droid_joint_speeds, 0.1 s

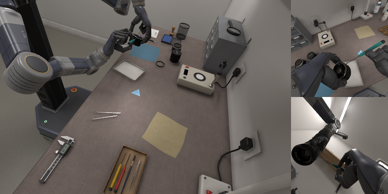R joints 31 68 -129 97 -88 -85 112, 496 6 229, 94 32 13, -24 32 92, 0, tips 17 36 107, 19 54 108, 7 46 63, -10 43 56, -22 42 51. L joints 38 62 -55 105 59 -99 56, 476 108 187, -23 -35 -91, -97 1 24, 55, tips 15 -14 125, 25 -83 125, 7 -84 125, -10 -43 55, -22 -42 51. Torso joints 536. Camera 685 -605 596, -8 65 -75, 94 30 16

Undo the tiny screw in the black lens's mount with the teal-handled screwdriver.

[0.26, -0.21, 0.85, 1.19, 2.14, 0.77, -1.61, 0.99, 0.000, 0.000, 0.000, 0.000, 0.000, 0.000, 0.000, 0.000, 0.000, 0.000, 0.000, 0.000, 0.000, 0.000, 0.000, 0.00, 0.01, 0.00, -0.01, 0.00, 0.00, 0.00, 0.58, 0.000, 0.000, 0.000, 0.000, 0.000, 0.000, 0.000, 0.000, 0.000, 0.000, 0.000, 0.000, 0.000, 0.000, 0.000, -0.003]
